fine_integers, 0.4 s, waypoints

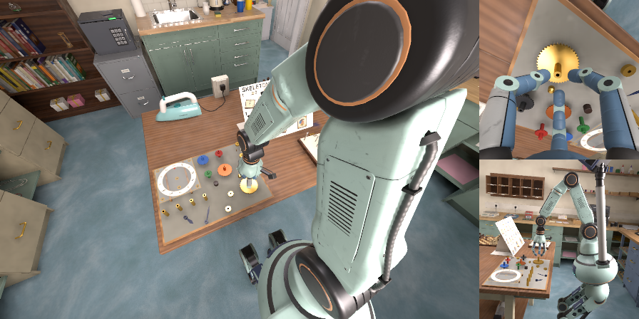R 316 13 81, 0 -1 -100, -1 100 -1, 29, tips 0 -23 147, 19 11 146, -19 11 146. Base. Head -24 55. Camera 41 181 679, 52 -23 -82, -41 -91 0
31574,1337,8106,233,-31392,112,2900,0,-2251,14683,1946,1128,14640,-1946,1127,14639,0,0,0,-4200,9597

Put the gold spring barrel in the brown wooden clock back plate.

31615,1143,6017,239,-31419,-11,1241,0,-1164,14688,1267,681,14649,-1267,781,14647,12,-1,0,-4180,9584
